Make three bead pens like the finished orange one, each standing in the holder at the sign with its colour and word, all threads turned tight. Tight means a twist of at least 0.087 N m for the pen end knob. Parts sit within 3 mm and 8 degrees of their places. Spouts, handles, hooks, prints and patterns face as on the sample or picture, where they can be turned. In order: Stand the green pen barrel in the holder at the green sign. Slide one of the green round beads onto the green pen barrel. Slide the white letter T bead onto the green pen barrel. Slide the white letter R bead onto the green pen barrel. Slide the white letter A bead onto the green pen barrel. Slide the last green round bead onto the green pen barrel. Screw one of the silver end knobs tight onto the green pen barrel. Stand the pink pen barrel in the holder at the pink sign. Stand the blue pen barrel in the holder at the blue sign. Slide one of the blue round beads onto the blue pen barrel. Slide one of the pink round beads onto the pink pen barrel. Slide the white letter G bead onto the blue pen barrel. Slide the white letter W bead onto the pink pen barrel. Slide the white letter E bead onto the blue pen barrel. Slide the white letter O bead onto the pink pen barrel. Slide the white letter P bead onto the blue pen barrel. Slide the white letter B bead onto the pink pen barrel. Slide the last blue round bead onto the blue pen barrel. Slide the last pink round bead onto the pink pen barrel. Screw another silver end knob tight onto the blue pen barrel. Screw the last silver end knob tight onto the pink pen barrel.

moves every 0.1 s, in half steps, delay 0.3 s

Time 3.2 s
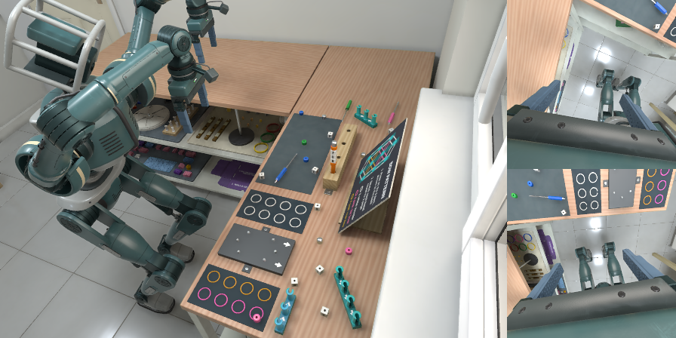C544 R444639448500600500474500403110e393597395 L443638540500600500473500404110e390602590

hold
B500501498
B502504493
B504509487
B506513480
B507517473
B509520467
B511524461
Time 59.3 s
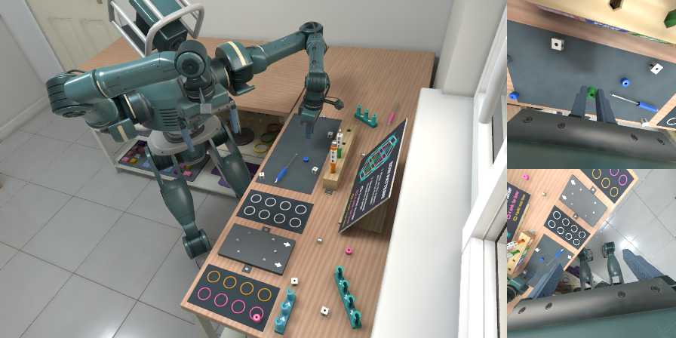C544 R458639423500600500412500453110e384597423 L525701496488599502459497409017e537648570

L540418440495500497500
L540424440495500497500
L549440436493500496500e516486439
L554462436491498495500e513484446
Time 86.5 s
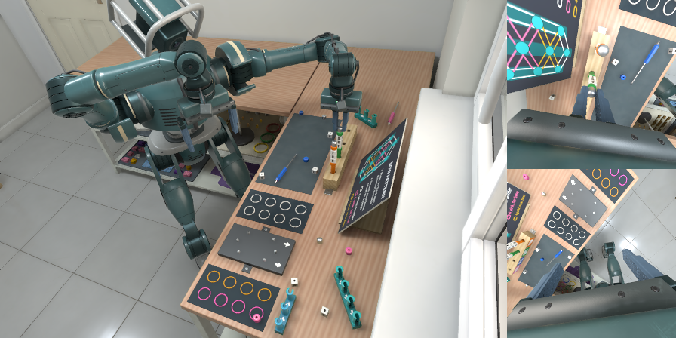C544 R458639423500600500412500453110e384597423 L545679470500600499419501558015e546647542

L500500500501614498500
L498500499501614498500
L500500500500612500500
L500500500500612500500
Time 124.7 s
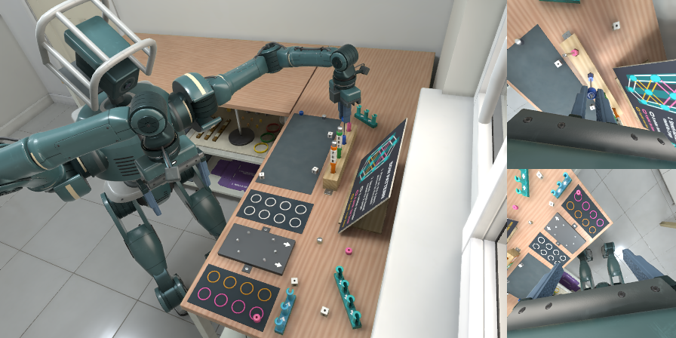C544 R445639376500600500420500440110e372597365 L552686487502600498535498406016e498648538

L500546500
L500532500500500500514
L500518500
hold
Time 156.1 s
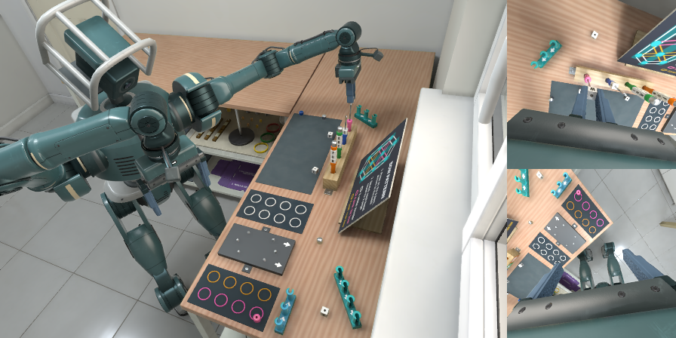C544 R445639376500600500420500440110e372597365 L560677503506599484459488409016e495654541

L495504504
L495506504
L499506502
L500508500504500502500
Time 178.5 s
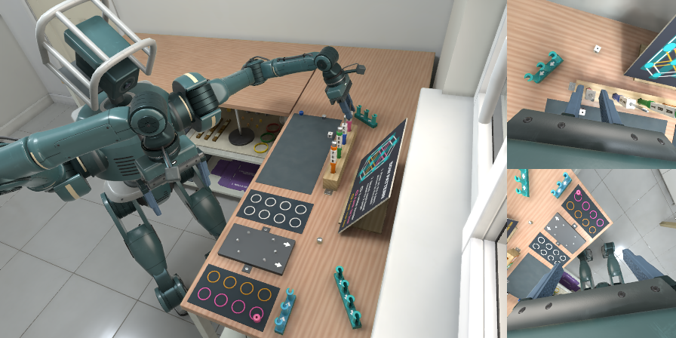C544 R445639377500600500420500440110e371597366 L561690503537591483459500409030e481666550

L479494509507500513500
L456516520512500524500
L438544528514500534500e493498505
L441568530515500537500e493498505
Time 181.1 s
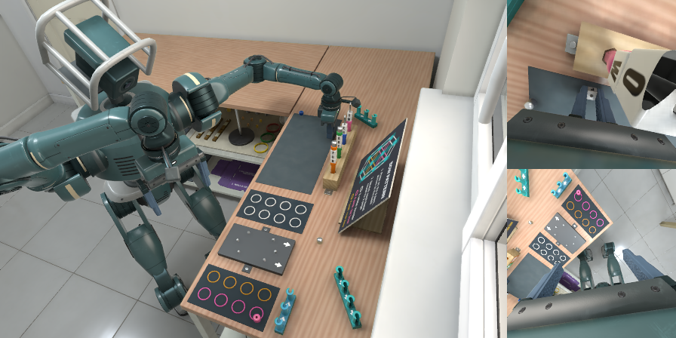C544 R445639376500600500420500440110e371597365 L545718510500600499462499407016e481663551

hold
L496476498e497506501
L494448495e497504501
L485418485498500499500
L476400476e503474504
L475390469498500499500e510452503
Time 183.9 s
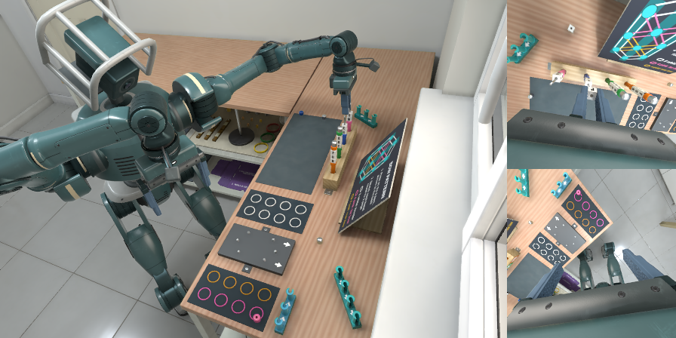C544 R445639376500600500420500440110e371597366 L553676487506599484459488410015e496648541

L500508500
L500506500
L500504500
L499504502
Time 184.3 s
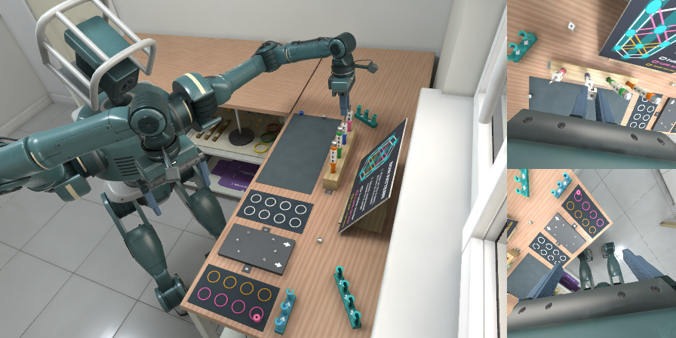C544 R445639377500600500420500440110e371597366 L552677487506599484459488410015e495648542

L499506502
L499508502
L499508502
L500508500504500500500
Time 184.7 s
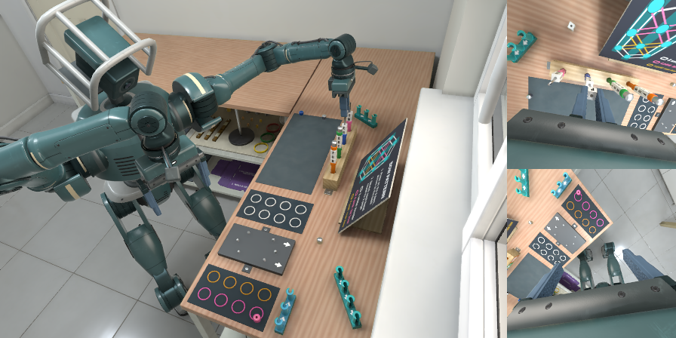C544 R445639376500600500420500440110e371597366 L552678487506599484459488410015e494648542

L500506500506500501500
L500504500
L500500500502500501500
L500500500
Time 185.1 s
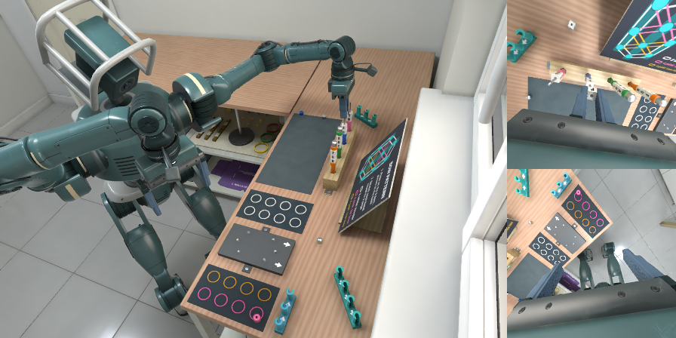C544 R445639377500600500420500440110e371597366 L552680487506599486459490409015e495648542

hold
L500504500504500502500
L502514496515500506500
L504524493522500509500
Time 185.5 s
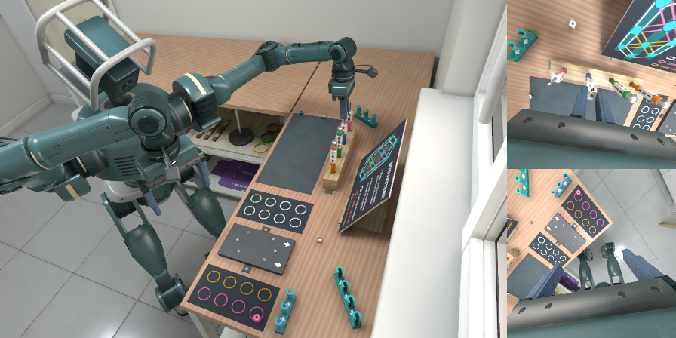C544 R445639376500600500420500440110e371597366 L552680487505599487459491409015e495648541

L503530495517500507500
L501528498506500501515
L500518500500500500500
L500506500
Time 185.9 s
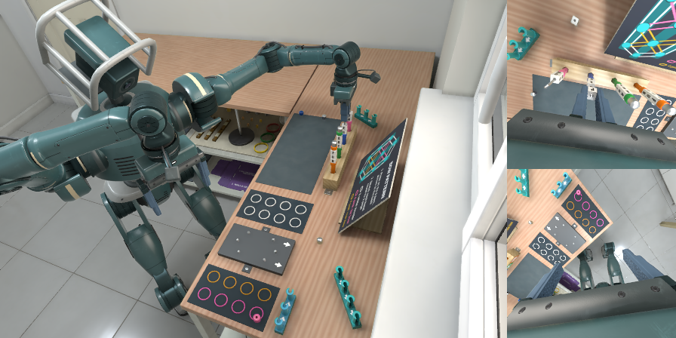C544 R445639376500600500420500440110e371597366 L553684486501600498459498409015e499648537

hold
hold
hold
L520492492
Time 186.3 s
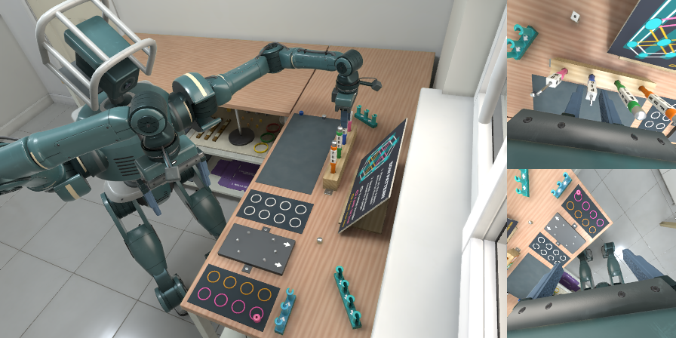C544 R445639376500600500420500440110e371597366 L553687486500600499459499409030e499647537

L542490484500502500500
L564516481500510500500
L579548491500518500500
L586560513500524500500
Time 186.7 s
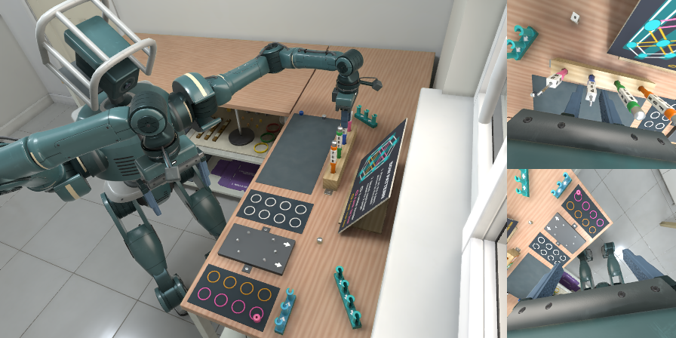C544 R445639377500600500420500440110e371597366 L555686485500600499459499409030e502647534

L588560530501526498500
L588564530501526498500
L579568521501522498500
L562556512501516498500
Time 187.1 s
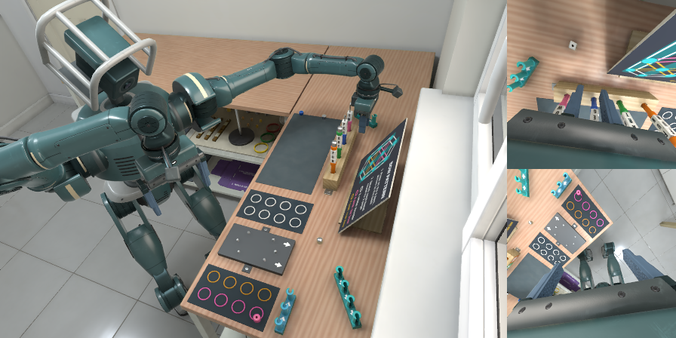C544 R445639376500600500420500440110e371597366 L572695485499600499447498415030e509649523

L542540506501510498500
L523520503
L508508502501502498500
hold
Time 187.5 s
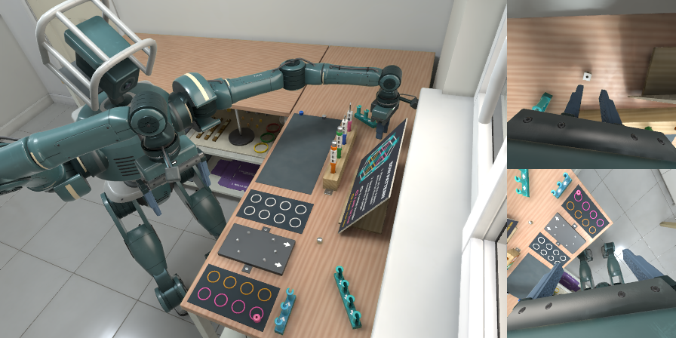C544 R445639376500600500420500440110e371597366 L587708489499600499436498423030e515652507

hold
L500520500500494500500
L500540500500490500500
L501546498498492499500
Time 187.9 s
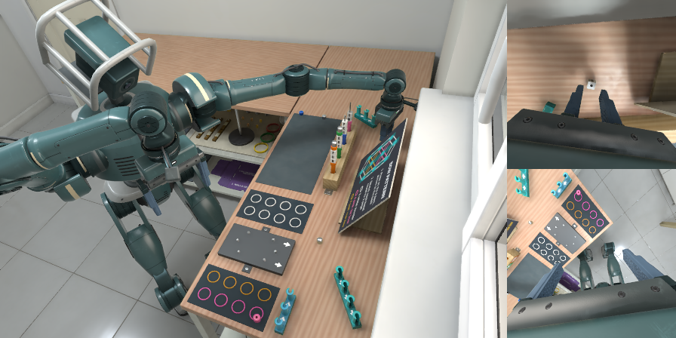C544 R445639377500600500420500440110e371597366 L589710489500600499434499425030e515652505

L500538500499494497500
L500522500
L500506500500500500500
hold
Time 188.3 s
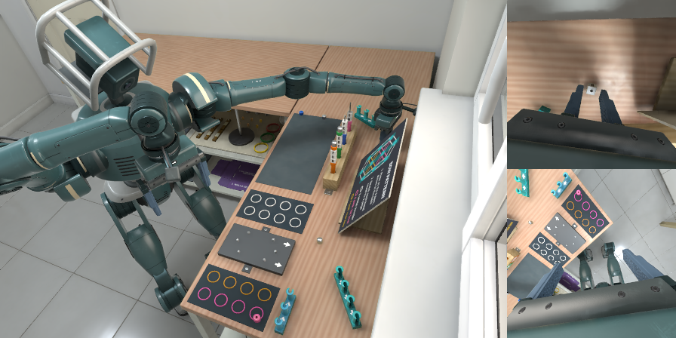C544 R445639376500600500420500440110e371597366 L589716489500600498438499421030e516655505

L500500500500500500470
hold
hold
hold
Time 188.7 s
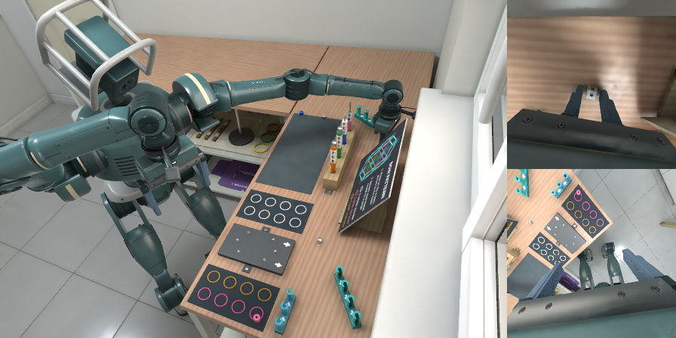C544 R445639376500600500420500440110e371597366 L589719489501600498439499421030e515656505

hold
hold
hold
hold
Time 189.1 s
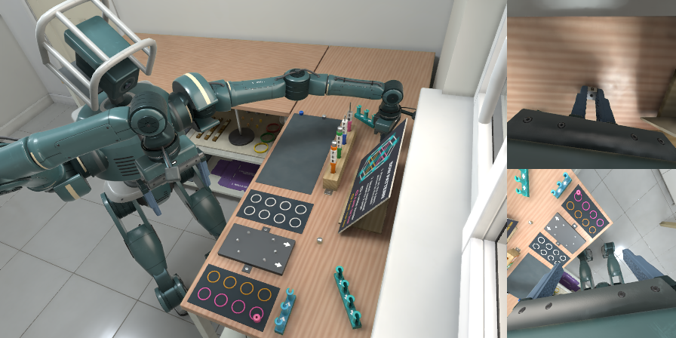C544 R445639376500600500420500440110e371597366 L589719489501600499439499421016e515656505

L499478502e501482507
L493454505
L480428512497498501500
L469414520497496501500
L462406525496494500500
L457404527496494500500
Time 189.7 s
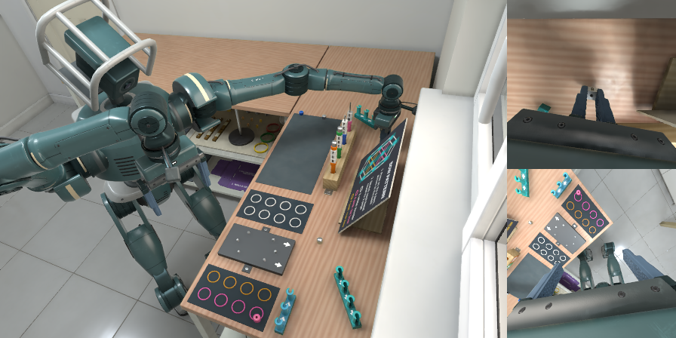C544 R445639376500600500420500440110e371597366 L588712490501600499439499421016e515653507

L453404525494490499500
L450408522491486500500
L442420520489482499500
L439436518486478497500
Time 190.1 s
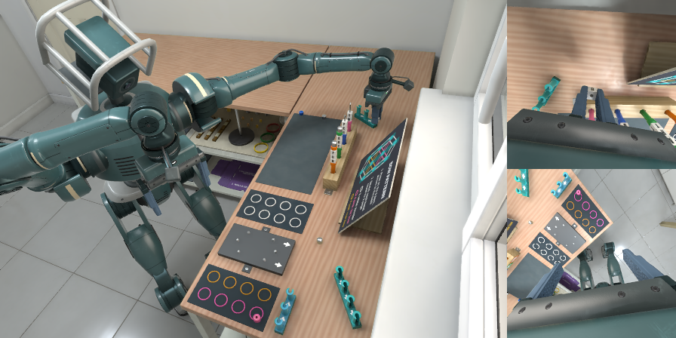C544 R445639376500600500420500440110e372597366 L578689496502600495444497417016e508648525

L443458518486480497500
L459480515489486499500
L477494509
hold
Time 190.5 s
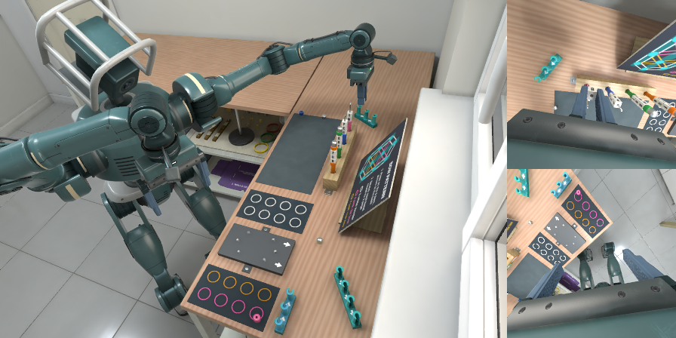C544 R445639377500600500420500440110e372597366 L567676500506599487455491411016e501648535

hold
hold
L500502500
L496502503
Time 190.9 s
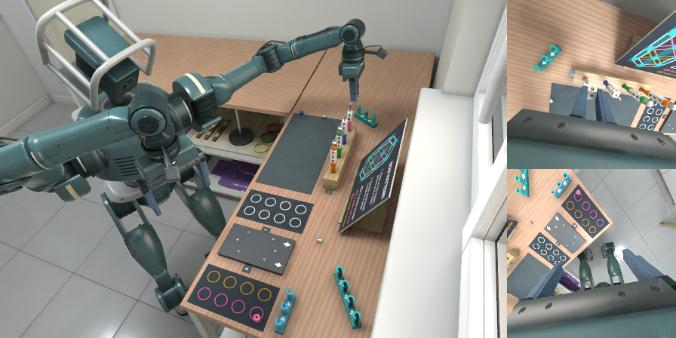C544 R445639376500600500420500440110e371597366 L563674502506599484459488410016e496648540

L495504506
L492504507500498500500
L492504507
L492504507
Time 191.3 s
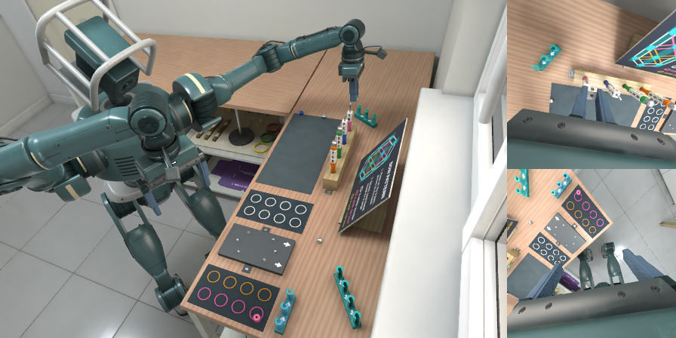C544 R445639376500600500420500440110e371597366 L562675502506599485459489410016e496648541

L493506505
L495508504
L499508502
L500508500
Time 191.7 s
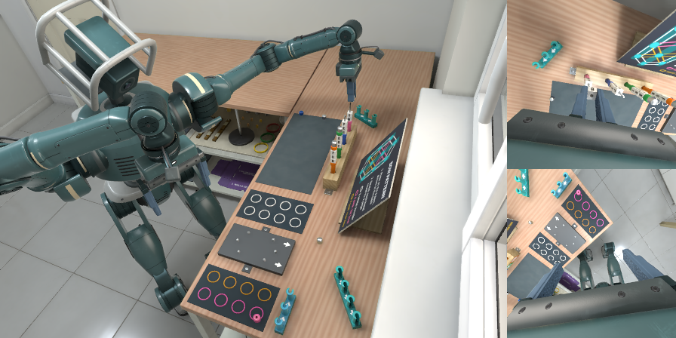C544 R445639376500600500420500440110e371597366 L560676504507599485459489409016e494649543

L500508500
L500506500
L500504500
L499506502
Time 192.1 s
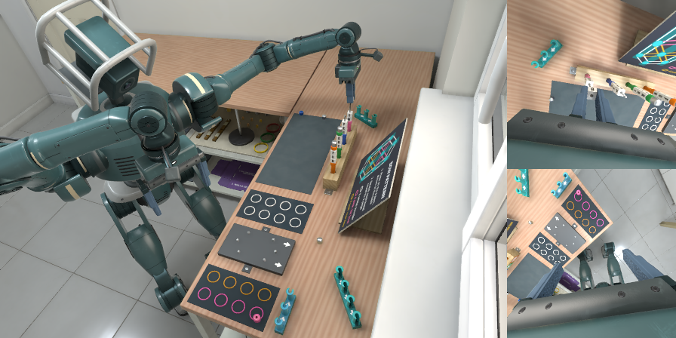C544 R445639376500600500420500440110e371597366 L560677504506599485460488409016e493649543

L496506503
L497506501
L498506499
L500508500504500502500
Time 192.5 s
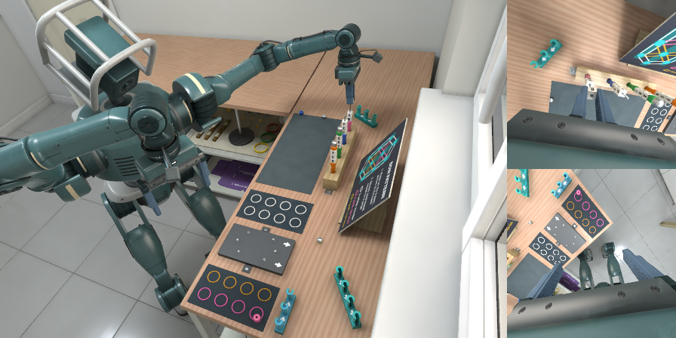C544 R445639376500600500420500440110e371597366 L560679504507599485460488409016e492649544

L500508500505500503500
hold
L500502500502500501500
hold
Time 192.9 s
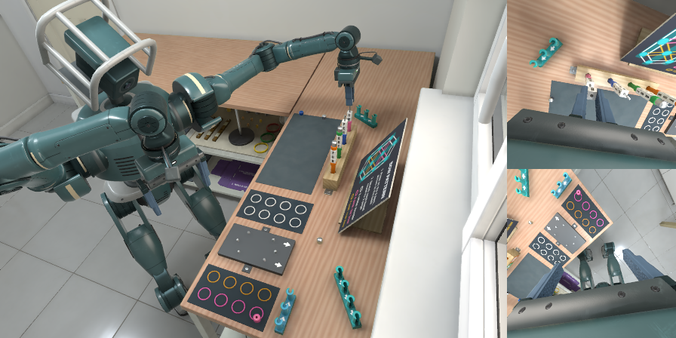C544 R445639376500600500420500440110e371597366 L560680504505599487460490409016e493649543

hold
L501512498513502505500
L501524494525502508500
L502530492519502507500
L502528496507500504514
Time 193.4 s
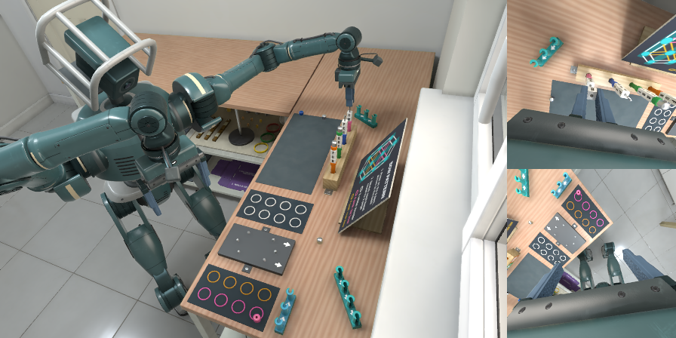C544 R445639377500600500420500440110e371597366 L560681504505599488460491409016e494648542

L501518503
hold
hold
hold
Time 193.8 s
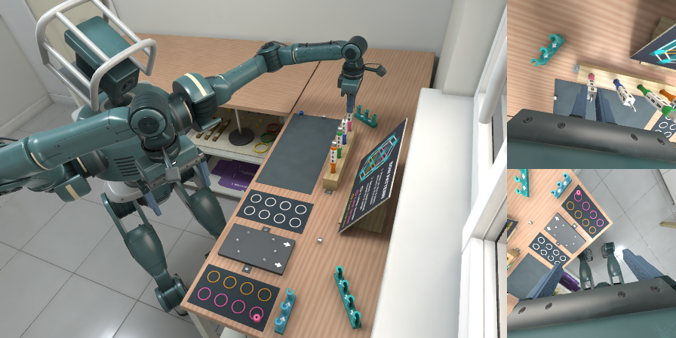C544 R445639377500600500420500440110e371597366 L560687503500600500459500409022e496648540

hold
L483490507500504500500
L465484516499512497500e474508527
Re502504501 L449494525497528496500e456512540
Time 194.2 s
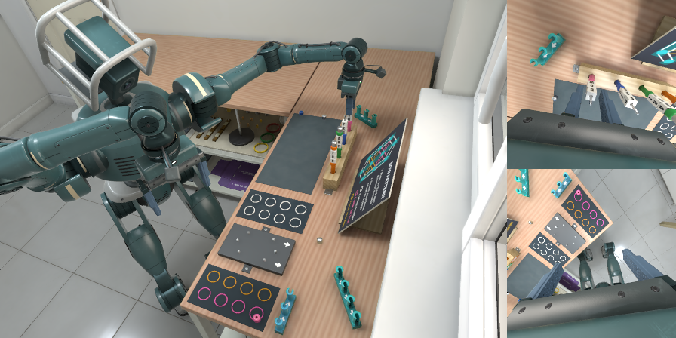C544 R445639377500600500420500440110e371597366 L560687503500600499459499409030e496648540

L442510533497546496500e442512546
L445520541496556498500e437510546
L450524548496556498500
L454524557496556498500
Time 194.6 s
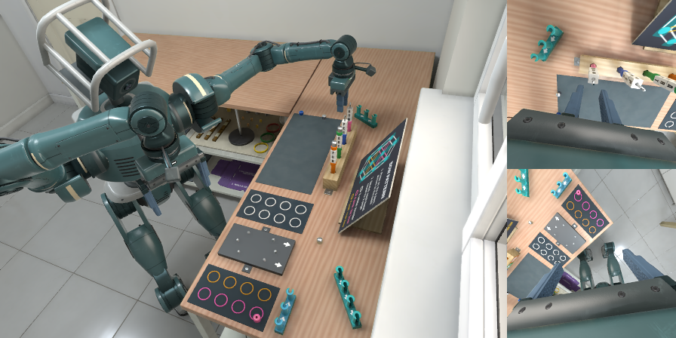C544 R445639376500600500420500440110e372598366 L550686508503600498441500419030e487650548

L460522565496556498500
L464524569496556498500
L467526568495556497500e441518523
L465530567494556499500e445520519
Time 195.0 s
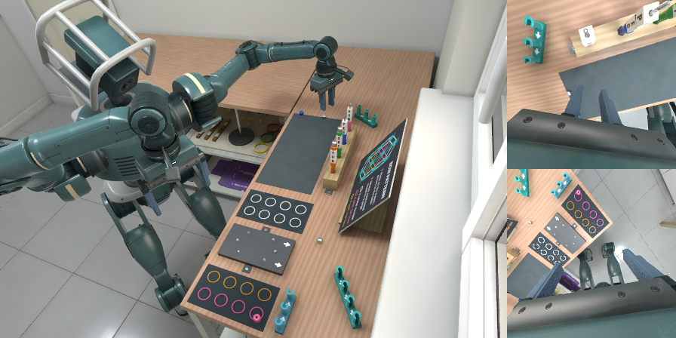C544 R445639376500600500420500440110e372597365 L540691520503600494414500450030e473652557

L461534566496556500500e447518515
L461536561496556500500
L461540558496556500500
L460542556496556500500
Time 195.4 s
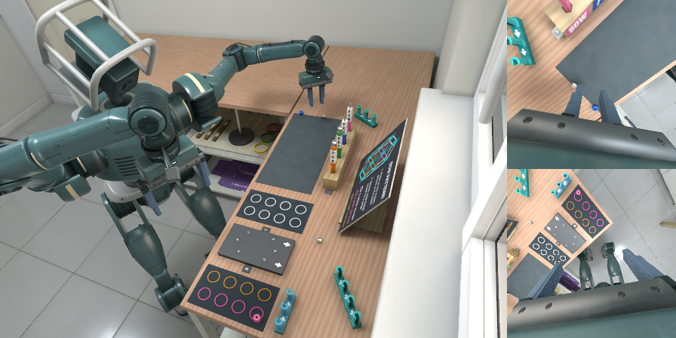C544 R445639376500600500420500440110e371597365 L533698535501599490401500489030e461655561

L462538550497552501500
L471530539497540501500
L481522528497528501500
L490512515
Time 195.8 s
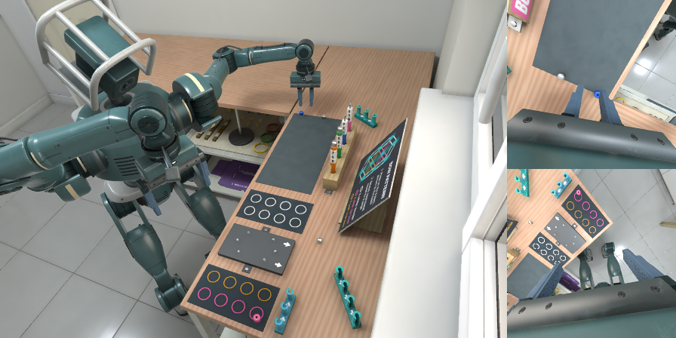C544 R445639377500600500420500440110e371597365 L524706546497599487404501529030e452657563

L498504504500504500500
hold
L500498500
L500502500
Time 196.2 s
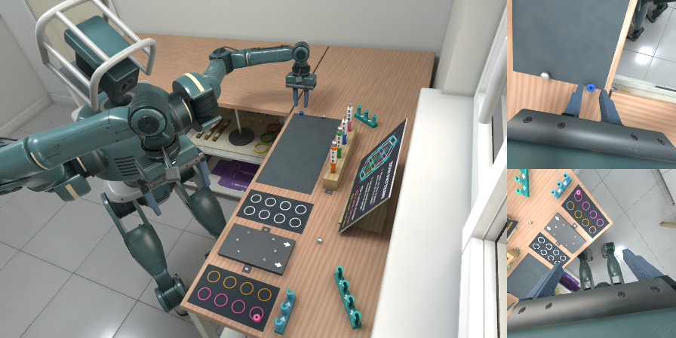C544 R445639376500600500420500440110e371597365 L522709550495599486409501541030e450658563

L500520500e501514498
L500540500
L500544500
L500538500
L500522500
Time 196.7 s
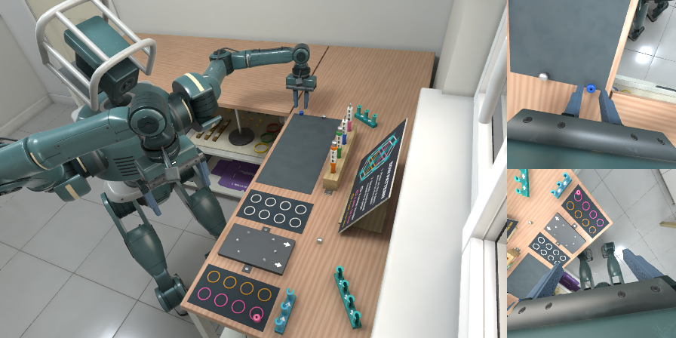C544 R445639376500600500420500440110e371597365 L522713550495599486409501541030e450660563

hold
hold
L500498500500500500470
hold
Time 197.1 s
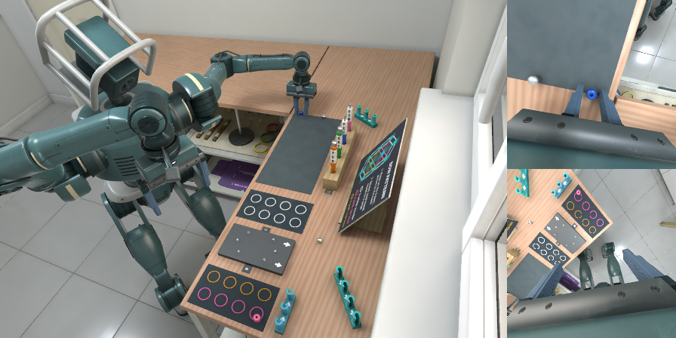C544 R445639377500600500420500440110e371597365 L522719550495599486409501541030e450661562

hold
hold
hold
hold
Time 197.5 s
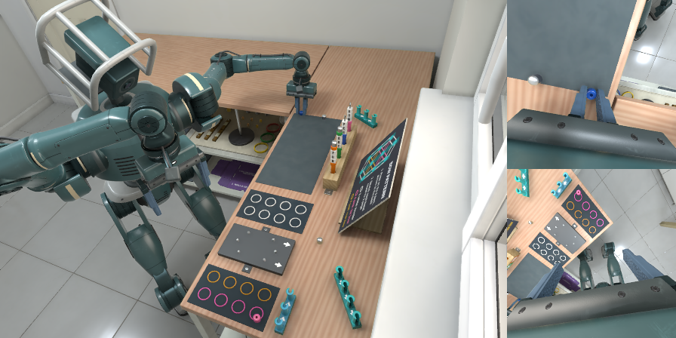C544 R445639376500600500420500440110e371597365 L522718550495599486409501541017e450661562

L503480495
L506460485500498500500
L517448459501492503500
L530446434499488506500e544490494
L538444418497486505500
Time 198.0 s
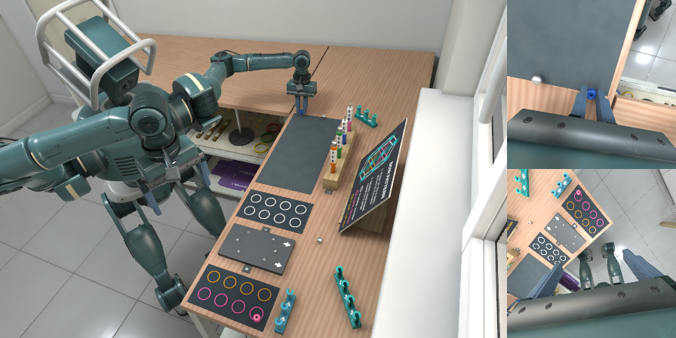C544 R445639377500600500420500440110e372597365 L522714549495599486408501540017e450660562

L539446417497486505500
L537444416497486505500e562470485
L539444417497488505500e561464482
L538442418496490503500
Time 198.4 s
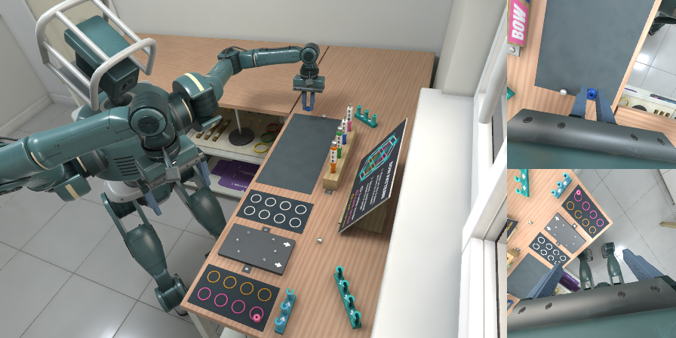C544 R445639377500600500420500440110e372597365 L529702533493599485405498531017e461657561

L536438422496490503500e561474473
Re498496499 L535434424496492503500e561468469
L536436422499492502500
L537440420499492502500
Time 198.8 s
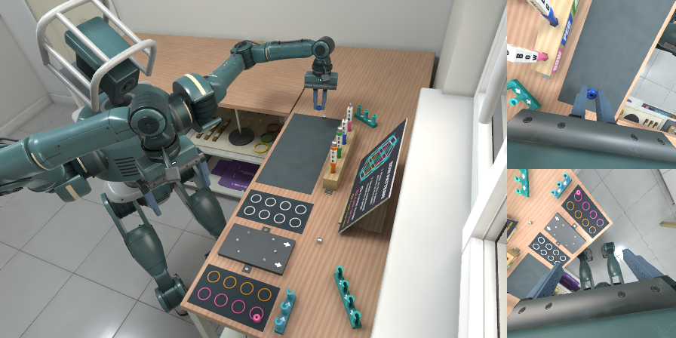C544 R445639376500600500420500440110e372598366 L536691517491598482403496524017e472652557

L539444417496490503500
L537464416495484504500
L537482416495480506500
L530498434495480506500
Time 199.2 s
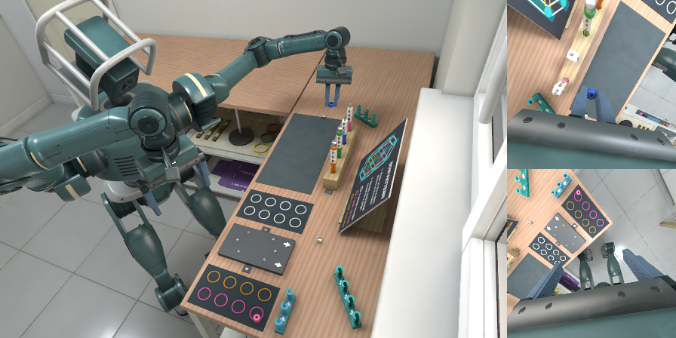C544 R445639376500600500420500440110e371597365 L544677500490598480402494518017e486647549

L520504457495486504500
L511502479497492501500
L504500493
hold
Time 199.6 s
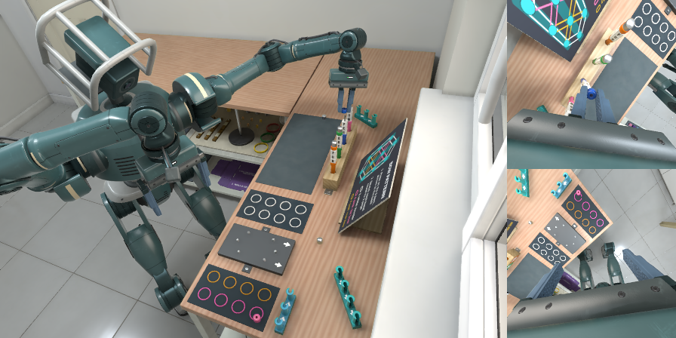C544 R445639376500600500420500440110e371597366 L552674484488596475401489504017e499646537

hold
L499502502
L500502504
L500504509
L501504512
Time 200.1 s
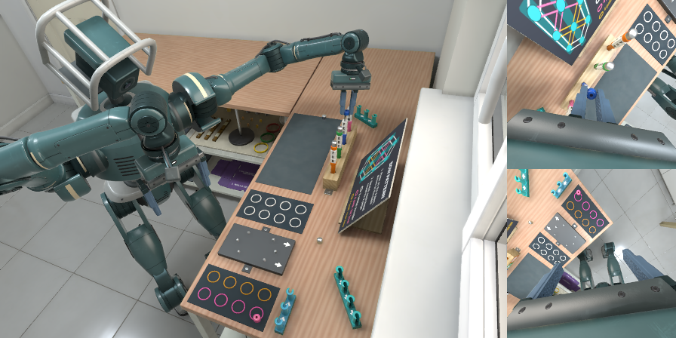C544 R445639376500600500420500440110e371597366 L552674483489596475401489503017e499646537

L501504512
L501504512
L502504510
L501506507
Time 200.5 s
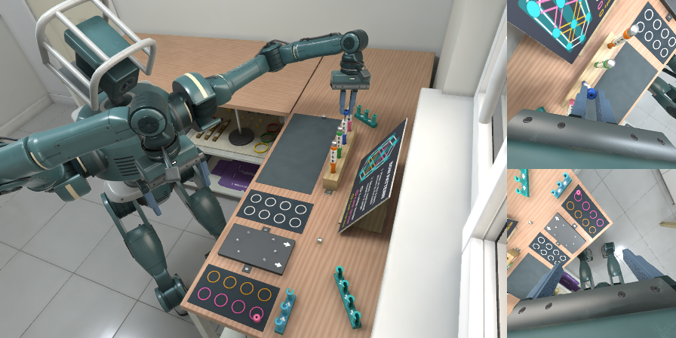C544 R445639377500600500420500440110e371597366 L552675485489596474401489503017e498646538

L501510503
L500510500
L500508500
L500506500
